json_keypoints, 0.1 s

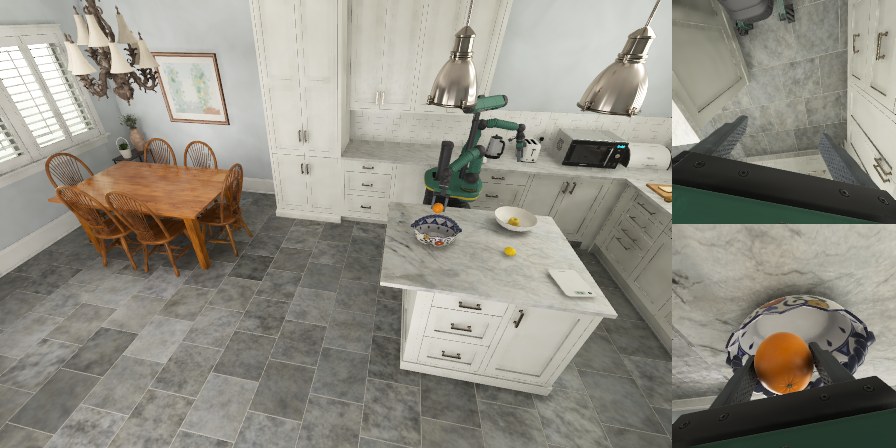R -227 -676 200, -12 -48 -87, 99 -4 -11, 71. L 504 165 293, 25 -12 -96, 43 90 0, 102. Base. Camera -561 -2625 1355, -17 80 -57, 98 20 -1
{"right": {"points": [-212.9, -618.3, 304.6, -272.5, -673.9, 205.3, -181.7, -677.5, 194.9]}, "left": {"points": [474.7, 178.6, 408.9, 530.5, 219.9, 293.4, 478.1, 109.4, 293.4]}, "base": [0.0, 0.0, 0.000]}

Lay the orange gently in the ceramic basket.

{"right": {"points": [-218.4, -618.9, 305.2, -276.1, -675.2, 206.4, -190.8, -679.5, 196.4]}, "left": {"points": [474.5, 178.9, 409.0, 530.3, 220.2, 293.6, 477.9, 109.7, 293.5]}}
